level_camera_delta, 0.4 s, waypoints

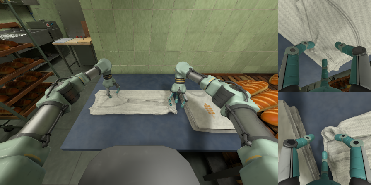R 263 499 429, 0 91 -40, -64 31 70, 62, tips 0 -39 147, 34 20 147, -34 20 146. L -216 505 545, 0 100 0, -11 0 -99, 63, tips 0 39 146, 34 -20 147, -34 -20 147. Base. Head 0 42. Camera 562, 0 67 74, 100 0 0

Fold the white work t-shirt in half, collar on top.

R484462500511522491499t500500500i500500500m500500500 L501475502500517500500t500501500i500500500m500500500 B500500500
